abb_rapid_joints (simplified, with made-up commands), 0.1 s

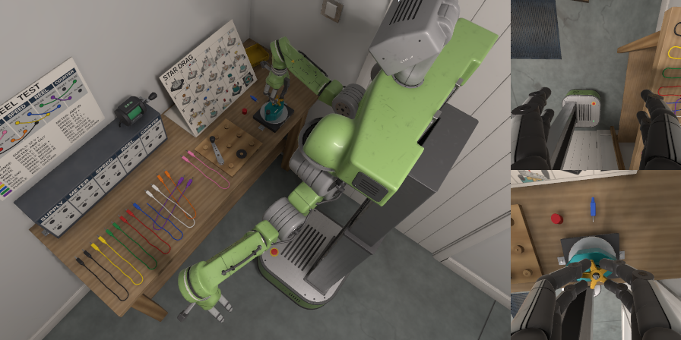R joints 3 -25 79 47 135 127 -134, 475 -219 119, 0 0 -100, -7 -100 0, 11, tips 19 -14 145, 18 13 145, -18 20 147, -18 -21 147. L joints 80 -25 79 62 113 156 -146, 150 567 190, 1 -1 -100, 100 0 1, 126, tips 18 74 147, 18 -74 147, -18 -74 147, -18 74 147. Torso joints 798. Base. Camera -26 639 1309, 26 -39 -88, -79 -62 4
T_ROB_R: MoveAbsJ [3.2,-24.7,79.4,47.2,134.8,127.0,-134.3], v10, fine, tool0;
T_ROB_R: g_MoveTo 10.5;
T_ROB_R: Set_thumb [18.8,-13.6,145.4];
T_ROB_R: Set_index [18.4,13.0,145.4];
T_ROB_R: Set_middle [-18.4,20.4,146.9];
T_ROB_R: Set_ring [-18.4,-21.0,146.5];
T_ROB_L: MoveAbsJ [79.7,-25.4,79.4,61.6,113.5,156.2,-146.4], v10, fine, tool0;
T_ROB_L: g_MoveTo 126.1;
T_ROB_L: Set_thumb [18.4,74.0,146.6];
T_ROB_L: Set_index [18.4,-74.1,146.5];
T_ROB_L: Set_middle [-18.4,-74.1,146.5];
T_ROB_L: Set_ring [-18.4,74.1,146.5];
Set_torso [797.6];
Set_base [0.0,0.0,0.0];

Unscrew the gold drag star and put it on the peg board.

T_ROB_R: MoveAbsJ [4.0,-23.4,75.3,51.7,132.7,130.1,-108.2], v200, fine, tool0;
T_ROB_R: g_MoveTo 25.6;
T_ROB_R: Set_thumb [18.8,-20.3,146.4];
T_ROB_R: Set_index [18.4,20.4,146.3];
T_ROB_R: Set_middle [-18.4,21.9,146.3];
T_ROB_R: Set_ring [-18.4,-23.0,146.5];
